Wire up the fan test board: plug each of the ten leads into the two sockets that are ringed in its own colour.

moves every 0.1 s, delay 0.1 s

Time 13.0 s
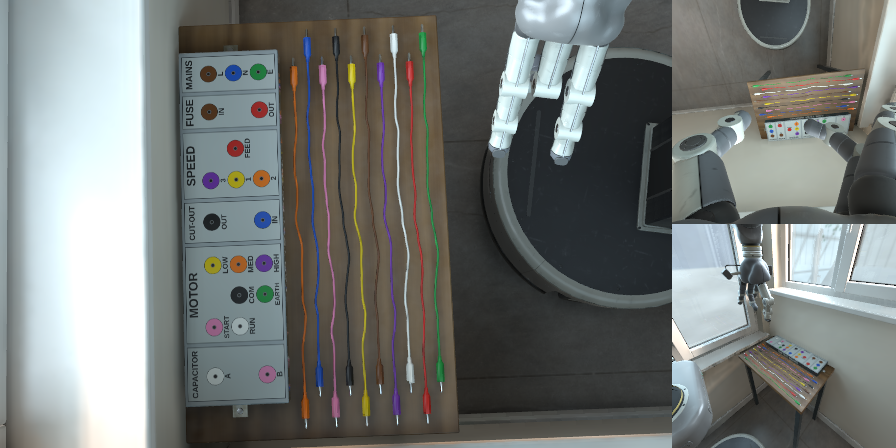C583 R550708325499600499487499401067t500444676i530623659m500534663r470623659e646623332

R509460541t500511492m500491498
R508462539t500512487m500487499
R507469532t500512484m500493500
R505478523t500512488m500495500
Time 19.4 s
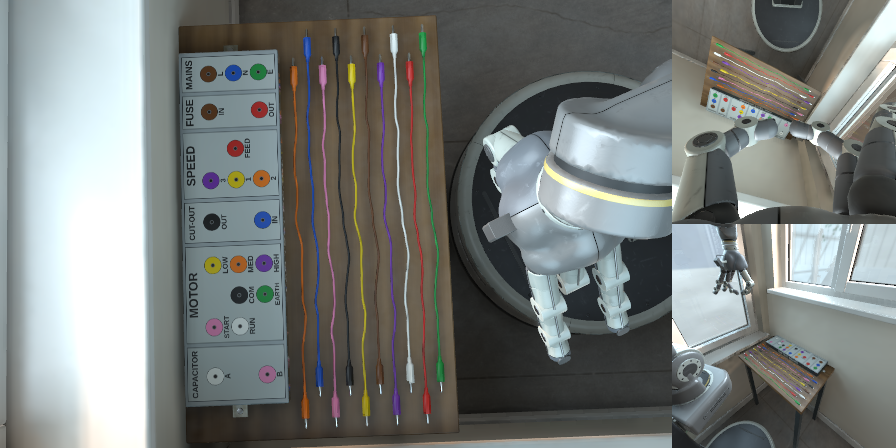C583 R543706275500600500542500409014t500480658i530622660m500517660r470622660e632642315

R500519501e500520500
R500520501e500520500
R500520500e500520500
R500519500e500520500
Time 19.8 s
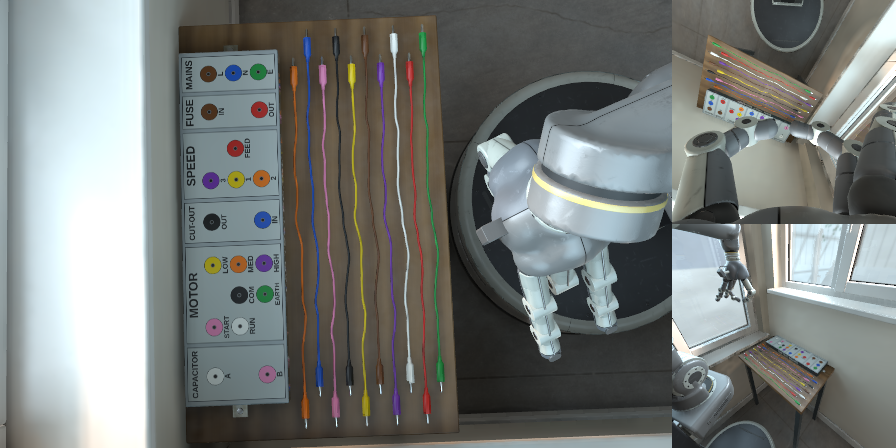C583 R543714275500600500542500409014t500480658i530622660m500517660r470622660e633648316

R500520500e500520500
R500520500e500520500
R500520500e500520500
R500520500e500520500
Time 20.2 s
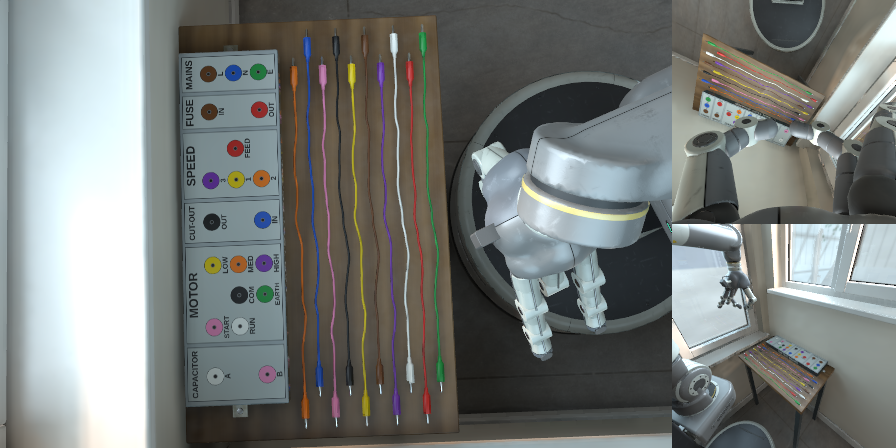C583 R543724275500600500542500409014t500480658i530622660m500517660r470622660e633660316

R500519500e500520500
R500519500e500520500
R500521500e500520500
R500521500e500520500
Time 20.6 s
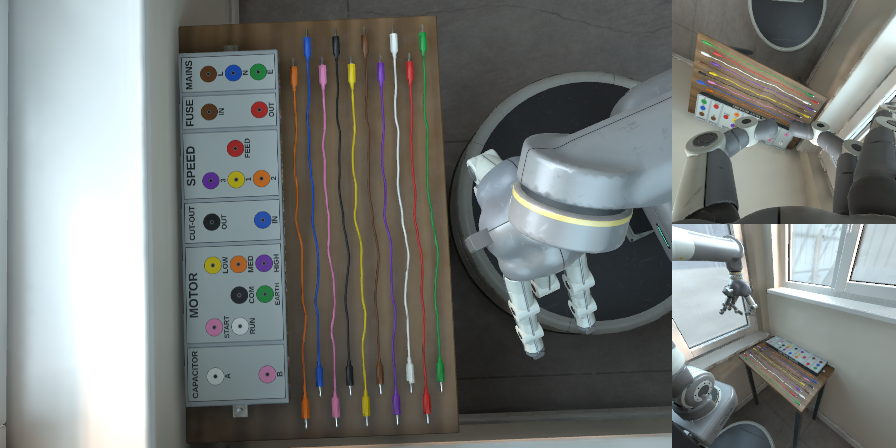C583 R543733275500600500542500409014t500480658i530622660m500517660r470622660e632668316

R500519500e500520500
R500519500e500520500
R500519500e500520500
R500519500e500520500
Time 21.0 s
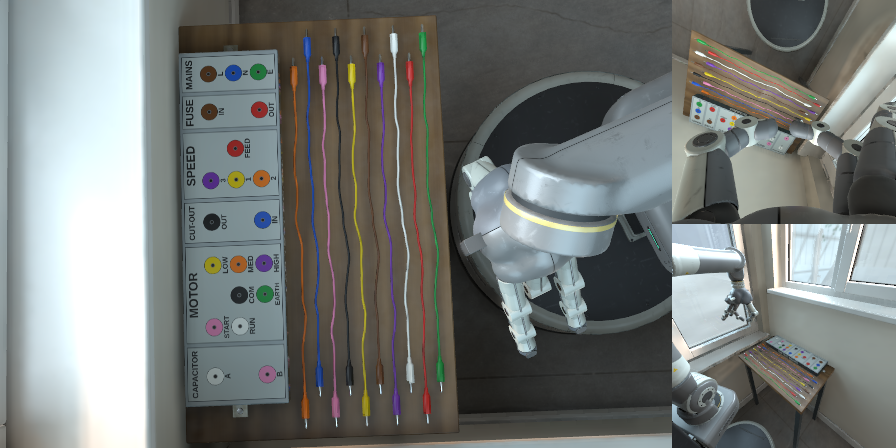C583 R543741275500600500542500409014t500480658i530622660m500517660r470622660e632675316

R500521500e500520500
R500520500e500520500
R500519500e500520500
R500520501e500520500
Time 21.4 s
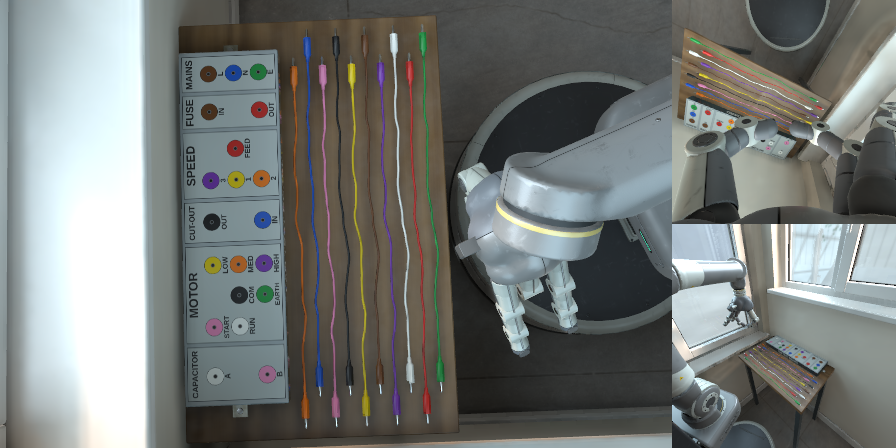C583 R543750275500600500542500409014t500480658i530622660m500517660r470622660e632684316

R500520501e500520500
R500520500e500520500
R500520500e500520500
R500520500e500520500
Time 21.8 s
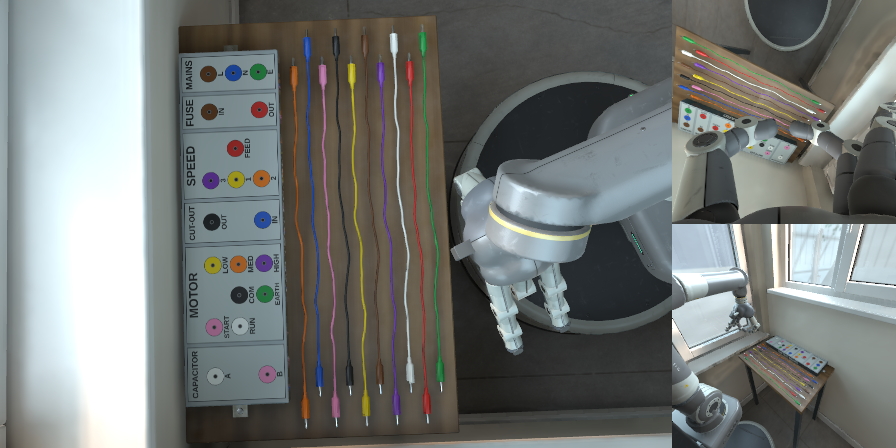C583 R543760275500600500542500409014t500480658i530622660m500517660r470622660e633695316

R500520500e500520500
R500519500e500520500
R500519500e500520500
R500520500e500520500
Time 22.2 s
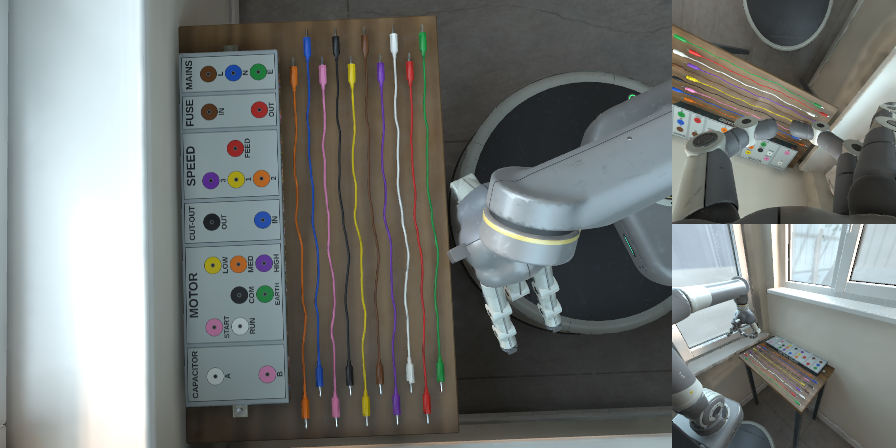C583 R543768275500600500542500409014t500480658i530622660m500517660r470622660e633702316

R500520500e500520500
R500519500e500520500
R500519500e500520500
R500520500e500520500
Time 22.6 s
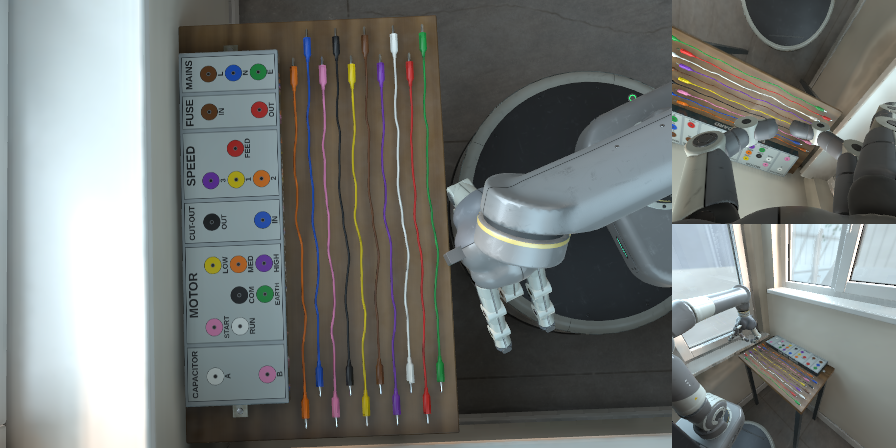C583 R543776275500600500542500409014t500480658i530622660m500517660r470622660e632711316

R500519500e500520500
R500516500e500520500
R500512500e500518500
R500509500e500512500
